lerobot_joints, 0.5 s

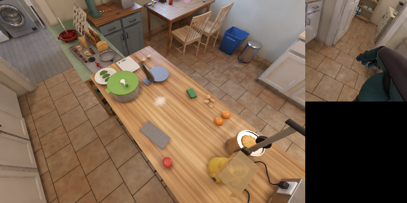R joints 81 -10 31 128 65 60 -86, 379 -100 1252, 18 28 -94, 97 9 21, 96, tips 15 -12 123, 21 106 124, 4 106 125, -13 107 122, -28 104 102. Torso joints 831. Base. Camera 225 -1249 1852, -29 -44 -85, -82 57 -2
{"j1.pos": 80.8, "j2.pos": -10.4, "j3.pos": 30.9, "j4.pos": 128.2, "j5.pos": 65.4, "j6.pos": 60.4, "j7.pos": -86.0, "grip.pos": 100, "thumb_x.pos": 15.0, "thumb_y.pos": -12.0, "thumb_z.pos": 123.1, "index_x.pos": 21.1, "index_y.pos": 105.7, "index_z.pos": 124.2, "middle_x.pos": 4.0, "middle_y.pos": 106.3, "middle_z.pos": 125.3, "ring_x.pos": -12.5, "ring_y.pos": 106.7, "ring_z.pos": 121.6, "little_x.pos": -28.1, "little_y.pos": 104.4, "little_z.pos": 102.2, "t1.pos": 830.7, "forward.pos": 0.0, "left.pos": 0.0, "turn_left.pos": 0.0}

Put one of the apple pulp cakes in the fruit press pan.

{"j1.pos": 80.8, "j2.pos": -10.4, "j3.pos": 30.9, "j4.pos": 128.2, "j5.pos": 65.4, "j6.pos": 60.4, "j7.pos": -86.0, "grip.pos": 100, "thumb_x.pos": 14.9, "thumb_y.pos": -12.0, "thumb_z.pos": 123.1, "index_x.pos": 21.1, "index_y.pos": 105.6, "index_z.pos": 124.3, "middle_x.pos": 3.9, "middle_y.pos": 106.3, "middle_z.pos": 125.3, "ring_x.pos": -12.6, "ring_y.pos": 106.7, "ring_z.pos": 121.6, "little_x.pos": -28.2, "little_y.pos": 104.3, "little_z.pos": 102.2, "t1.pos": 830.6, "forward.pos": 94.9, "left.pos": 17.8, "turn_left.pos": -1.4}
